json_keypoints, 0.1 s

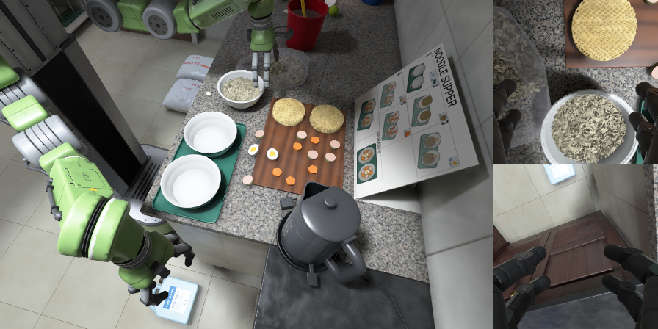R 534 -421 916, 16 -5 -99, 28 96 0, 59, tips 18 -38 147, 18 37 147, -18 37 147, -18 -37 147. L 568 246 939, 17 0 -99, 2 -100 0, 124, tips 18 70 147, 18 -70 147, -18 -70 147, -18 70 147. Base. Camera 706 -445 1488, -14 49 -86, 95 30 1
{"right": {"points": [514.4, -415.0, 1033.9, 523.2, -459.0, 915.8, 545.0, -383.1, 915.5], "thumb": [18.4, -37.8, 146.8], "index": [18.4, 37.2, 146.8], "middle": [-18.4, 37.2, 146.8], "ring": [-18.4, -37.2, 146.8]}, "left": {"points": [548.0, 245.8, 1057.2, 569.7, 173.7, 939.2, 567.0, 317.8, 938.7], "thumb": [18.4, 70.3, 146.6], "index": [18.4, -69.8, 146.8], "middle": [-18.4, -69.8, 146.8], "ring": [-18.4, 69.8, 146.8]}, "base": [0.0, 0.0, 0.000]}

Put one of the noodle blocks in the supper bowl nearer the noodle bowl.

{"right": {"points": [515.4, -416.3, 1032.9, 524.0, -460.5, 914.7, 545.9, -383.9, 914.5], "thumb": [18.4, -37.6, 146.8], "index": [18.4, 37.5, 146.8], "middle": [-18.4, 37.5, 146.8], "ring": [-18.4, -37.6, 146.8]}, "left": {"points": [549.1, 244.4, 1057.0, 570.6, 172.5, 938.8, 567.9, 316.7, 938.5], "thumb": [18.4, 70.2, 146.7], "index": [18.4, -70.1, 146.7], "middle": [-18.4, -70.1, 146.7], "ring": [-18.4, 70.1, 146.7]}, "base": [35.8, 32.4, -0.093]}
